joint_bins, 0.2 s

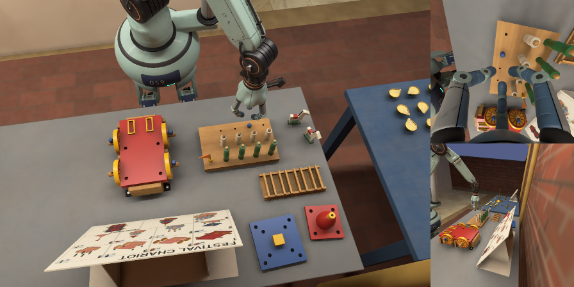R joints -39 21 114 -9 40 66, 326 275 122, 0 -1 -100, 94 -35 0, 26, tips 0 -21 146, 18 11 146, -18 10 146. Torso joints 261. Base. Camera 854 90 968, -45 7 -89, 16 99 -1

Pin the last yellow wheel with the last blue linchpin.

126 133 127 127 124 131 47 128 128 128 128 128 128 128 128 128 128 128 128 128
